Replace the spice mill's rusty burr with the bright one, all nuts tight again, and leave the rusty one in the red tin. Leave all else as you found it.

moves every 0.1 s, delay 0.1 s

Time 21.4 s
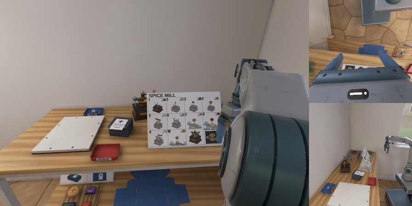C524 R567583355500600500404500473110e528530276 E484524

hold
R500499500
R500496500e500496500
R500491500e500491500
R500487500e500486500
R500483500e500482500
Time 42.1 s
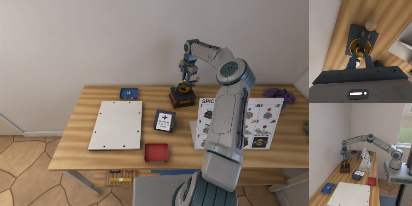C549 R546658432500600500556500417023e566580347 E497549

R500499500
hold
R499500500500513500500
R499501500499536500500e495499501
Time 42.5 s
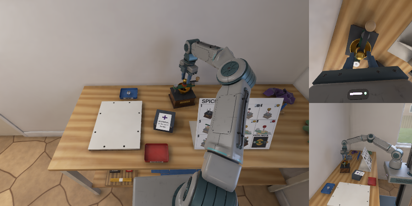C549 R546657432500600501556501417037e566580347 E497549

R499500500499554500500
R499501500500560501500
R500499500500561500500
R501499499500561500500
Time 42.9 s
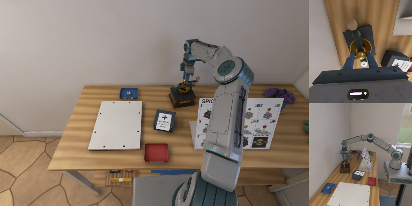C549 R546657432500600500496500400037e563578347 E497549

R500500500500562500500e492494500
R500500500500562501500
R500500500500561501500
R500500500499561500500
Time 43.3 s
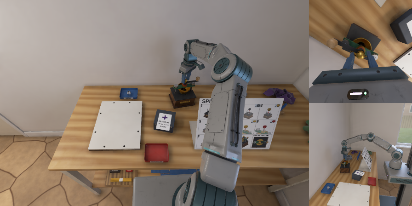C549 R546657432500600500421500438037e560575347 E497549

R499500500499561500500
R500500500500561500500
R500500500500561500500
R500500499500561501500e491496500
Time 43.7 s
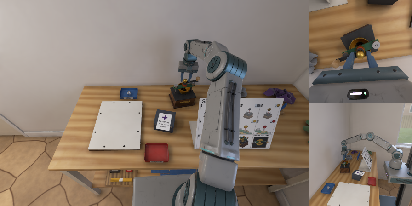C549 R546657432500600500402500518037e554573347 E497549

R500499500500561501500
R501499500500561500500
R500500500499561500500
R499501500499561500500
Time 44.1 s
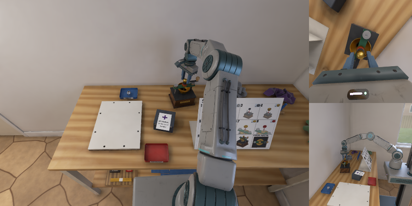C549 R546657432500600500449500586037e550571348 E497549

R501500500500562500500e490497500
R500499500500562500500
R500500499500561501500
R500500500500561500500
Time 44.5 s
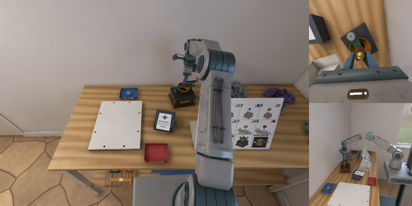C549 R546657432500600500533500594037e545570348 E497549

R500500500500548500500
R500499500500525500500
R501500500500507500500
R500500500500501500500
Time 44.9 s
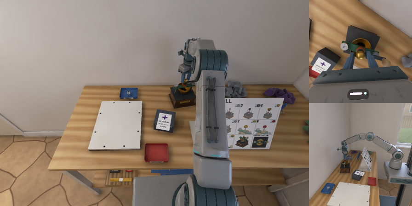C549 R546657432500600500583500556037e541569348 E497549

hold
hold
R500500500500499500463
hold
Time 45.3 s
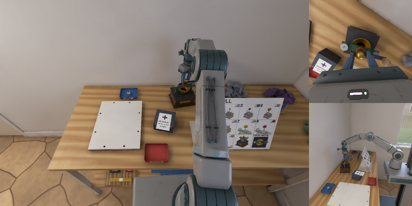C549 R546657432500600500584500555037e541570348 E497549

R500500500500500500500
hold
R501500500500496500500
R501500500500475500500
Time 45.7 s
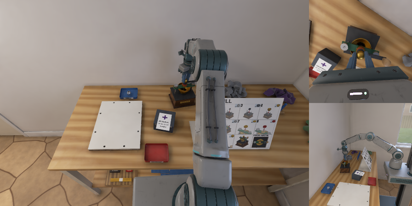C549 R546657432500600500583500556023e540570348 E497549

R501500500500452500500
R500500500500439500500e515502499
R500500500501436500500
R500500500501436500500
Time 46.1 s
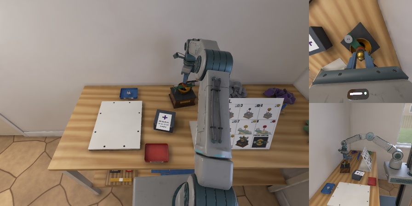C549 R546657432500600500532500595023e544570348 E497549

R500500500501436500500
R500500500501436500500
R500500500501436500500e515503499
R500500500501436500500
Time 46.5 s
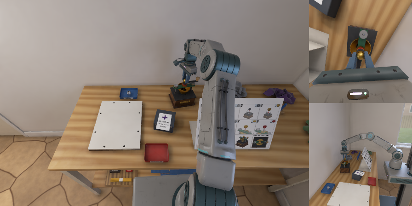C549 R546657432500600500446500584023e549571348 E497549

R500500500501435500500
R500500500501435500500
R500500500501436500500
R500500500501436500500e515506499
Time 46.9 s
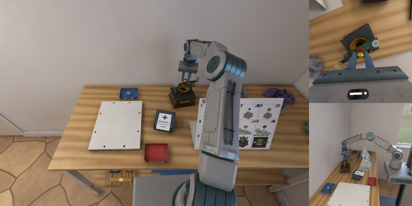C549 R546657432500600500400500510023e554573347 E497549

R500500500501436500500
R500500500501436500500
R500500500500436500500
R500500500500435500500
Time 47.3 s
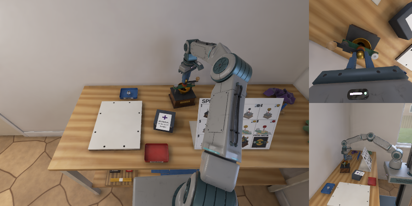C549 R546657432500600500430500429023e560575347 E497549

R500500500500435500500
R500500500501436500500e512509501
R500500500501436500500
R500500500501436500500
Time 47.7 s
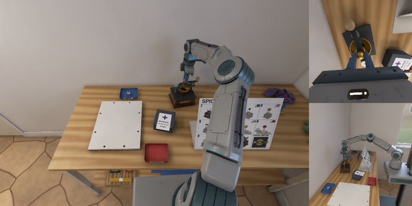C549 R546657432500600500512500401023e564578347 E497549

R500500500501440500500
R500500500501461500500
R500500500501483500514
hold
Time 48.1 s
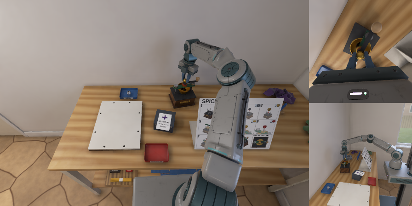C549 R546657432500600500572500431023e566581347 E497549

hold
hold
R500500500500505500500
R500500500500524500500e500500500
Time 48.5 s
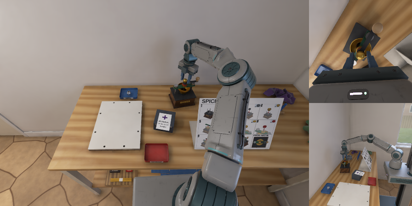C549 R546657432500600500573500431037e567581347 E497549

R500500500500546500500
R500500500500558500500
R500499500500561501500
R499500500500561501500
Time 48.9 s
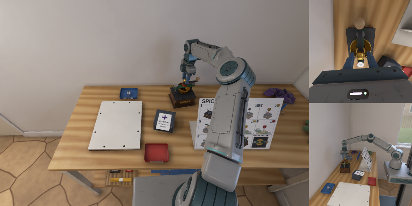C549 R546657432500600500519500402037e565579347 E497549

R500500500499562501500
R500500500499561500500
R500499500499561500500e491495500
R500499500500561500500
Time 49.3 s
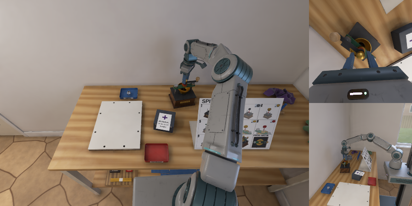C549 R546657432500600500438500422037e561576347 E497549

R500500500500561500500
R500500500500561500500
R499499500500561501500
R500500500500562501500e491496500
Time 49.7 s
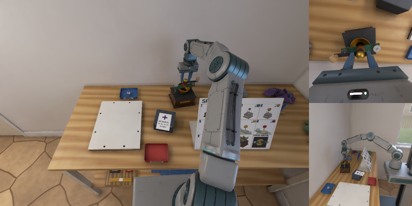C549 R546657432500600500400500496037e556573347 E497549

R501500499499561500500
R500500500499561500500
R500499500500561500500
R500500500500561500500
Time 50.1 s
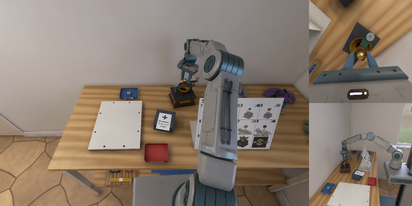C549 R546657432500600500431500573037e552571347 E497549

R500500500500561501500
R500500500500561501500e490497501
R500500500500558500500
R501500500500538500500
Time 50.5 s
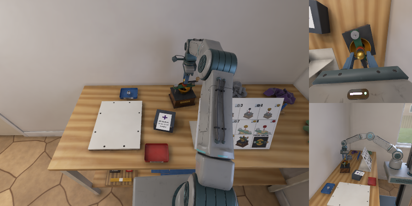C549 R546657432499600500510500600037e547570348 E497549

R499500500500515500500
hold
hold
R500500500500500500500
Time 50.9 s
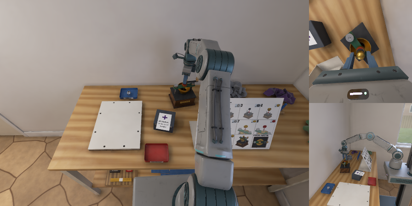C549 R546657432500600500532500595037e545570348 E497549

hold
hold
R500500500500523500500
R500500500499543500500
R500499500500537500500
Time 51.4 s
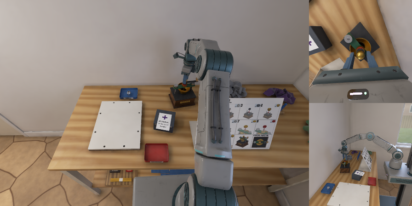C549 R546657432500600500550500586037e544570348 E497549

R500500500500516500500
hold
R500500500
hold
R500500500500499500463
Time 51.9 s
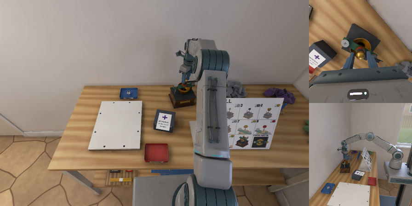C549 R546657432500600500569500572037e542570348 E497549

hold
R500500500500500500500
hold
R500500500500487500500
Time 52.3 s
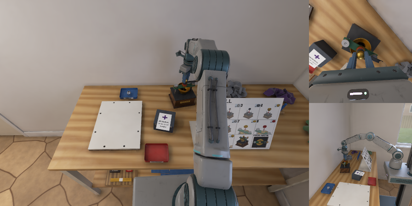C549 R546657432500600500569500573023e542570348 E497549

R500500500500463500500e512501499
R500500500501444500500
R500500500501437500500
R500500500501436500500
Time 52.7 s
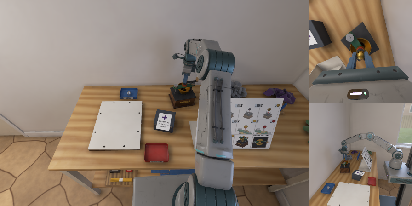C549 R546657432500600500521500598023e545570348 E497549

R500500500501435500500
R500500500501435500500
R500500500501436500500
R500500500501436500500e515505499
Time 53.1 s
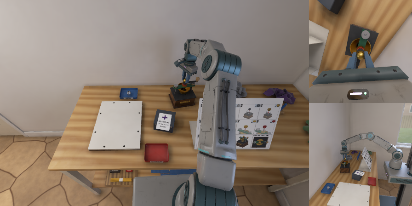C549 R546657432500600500436500577023e550571348 E497549

R500500500501436500500
R500500500501436500500
R500500500501436500500
R500500500501436500500
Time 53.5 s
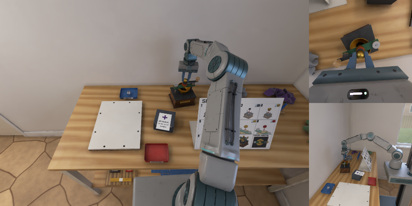C549 R546657432500600500400500499023e555573347 E497549

R500500500500435500500e514508500
R500500500500435500500
R500500500501436500500
R500500500501436500500
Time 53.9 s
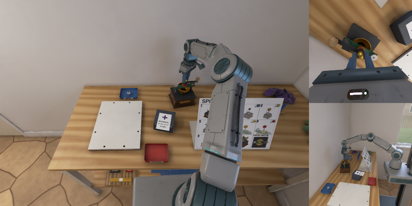C549 R546657432500600500439500421023e560576347 E497549

R500500500501436500500
R500500500501436500500
R500500500501436499500e511509500
R500500500501435499500
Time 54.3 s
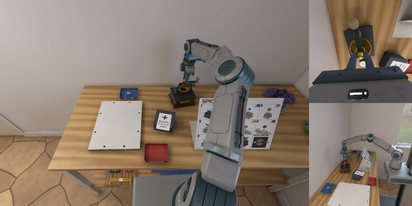C549 R546657432500600500523500403023e564578347 E497549

R500500500501435500500
R500500500500449500500
R500500500500473500500
R500500500501492500514
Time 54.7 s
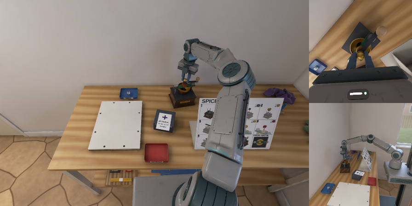C549 R546657432500600500585500448023e567581347 E497549

hold
hold
R500500500
R500500500499513500500
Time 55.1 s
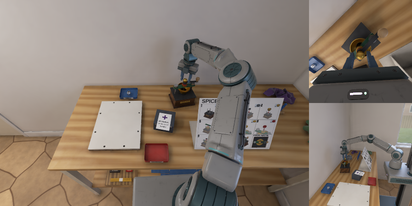C549 R546657432500600501586500450037e568581347 E497549

R500500500499536501500
R500500500500554501500e495494500
R500499500500560500500
R500499500500561500500
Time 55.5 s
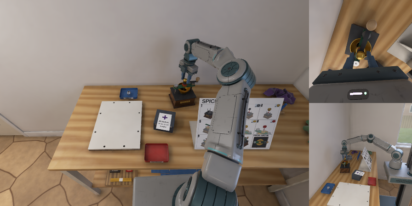C549 R546657432499600500549500413037e566580347 E497549

R499500500500561500500
R500500500500562500500e493494500
R500499500500561500500
R500500500499561501500
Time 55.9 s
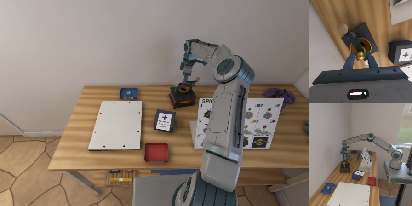C549 R546657432500600501466501406037e563577347 E497549

R500500500499561501500
R500500500500562500500
R500500500500561500500
R500500499500561500500e491495500
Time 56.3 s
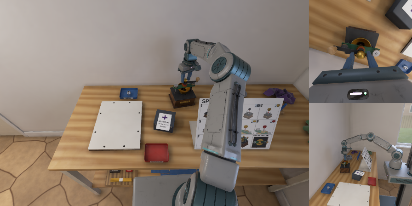C549 R546657432500600500407500464037e558574347 E497549

R501499500500561500500
R500500500500561501500
R499500500500561501500
R500500500499561501500
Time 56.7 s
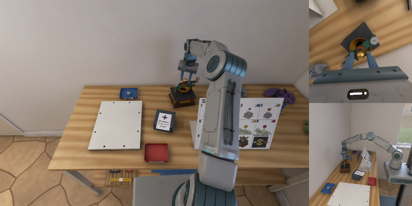C549 R546657432500600501411499546037e554572347 E497549

R501499500499561500500
R500500500499561500500
R500500500500561500500e490496500
R500500500500549500500
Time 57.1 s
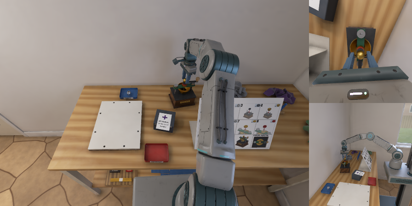C549 R546657432500600500477500597037e548571348 E497549

R500499499500526500500
hold
R500500500
hold
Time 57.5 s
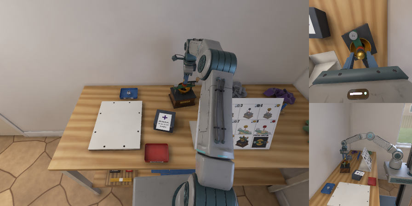C549 R546657432500600500510500599037e547570348 E497549

R501500500500504500500
R500500500500524500500
R500500500500542500500
R499500500500534500500
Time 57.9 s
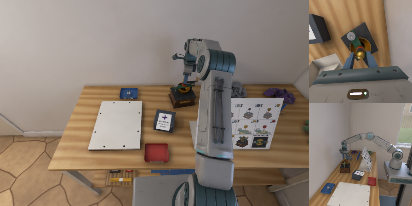C549 R546657432500600500531500595037e546570348 E497549

R500499500500515500500
hold
hold
hold
R500500500500500500463
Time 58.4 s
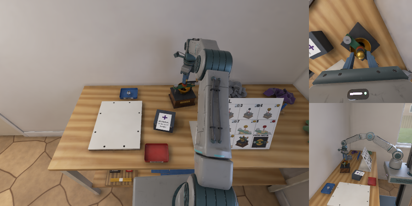C549 R546657432500600500551500586037e543570348 E497549

hold
hold
hold
R500500500500486500500
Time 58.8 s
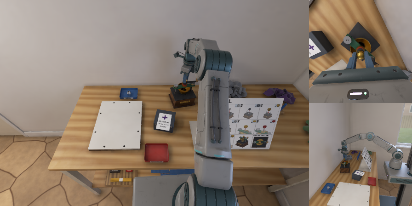C549 R546657432500600500551500586023e543570348 E497549

R500500500500462500500
R500500500500444500500
R500499500501437500500e516502499
R500499500501436500500
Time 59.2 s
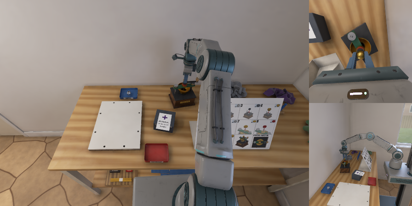C549 R546657432500600500509500600023e546570348 E497549

R500499500501436500500
R500499500501436500500
R500499500501436500500
R500499500501436500500e515505500
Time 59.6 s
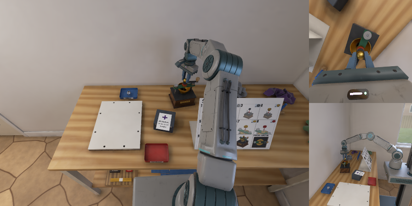C549 R546657432500600500428500570023e551571347 E497549

R500499500501436500500
R500498500501435500500
R500498500501435500500
R500498500501436500500
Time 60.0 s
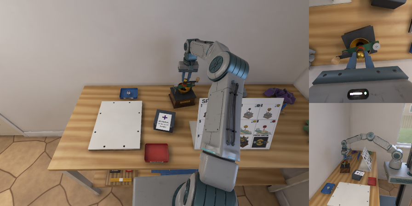C549 R546657432500600500401500487023e557573347 E497549

R500498500501436500500
R500498500501436500500e513507500
R500498500501436500500
R500498500501436500500
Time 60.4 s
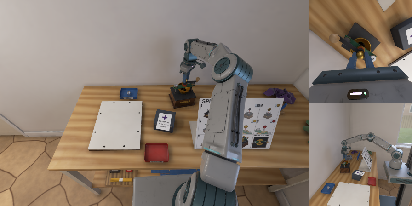C549 R546657432500600500448500414023e561576347 E497549

R500497500501436500500
R500497500501435500500e510508500
R500497500501435500500
R500497500501436500500
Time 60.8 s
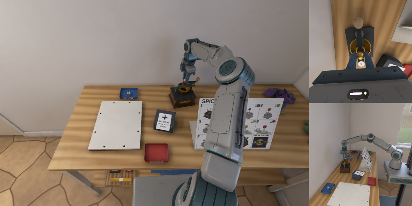C549 R546657432500600500535500406023e565579347 E497549

R500497500501436500500
R500497500501449500500
R500500500500473500500e506506500
R500501500
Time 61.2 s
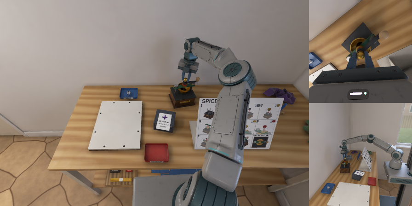C549 R546655432500600501593500464023e568581347 E497549

hold
hold
R500485500
R497471500
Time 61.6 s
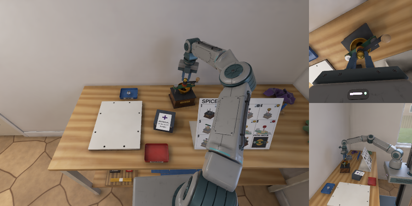C549 R546656432500600500595500470023e569583347 E497549

R481470500
R462485499500501500500
R447505501500503499500
R443521501500503500500
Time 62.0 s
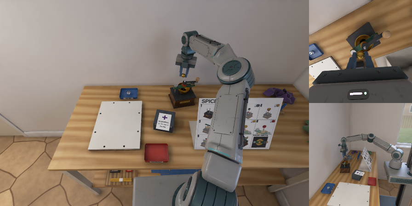C549 R539647432500600500595501469023e564578347 E497549

R442532500500503500500
R444535500500503500500e472520515
R443535501500503500500
R445537501500503501500
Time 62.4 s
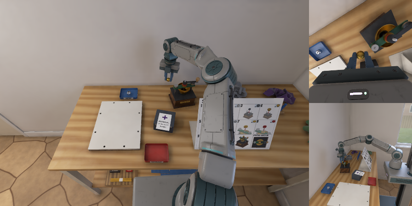C549 R516657432500600500594500465023e552583353 E497549

R446539501500503501500
R450543500500503500500
R455548501501503500500
R462552501501503500500
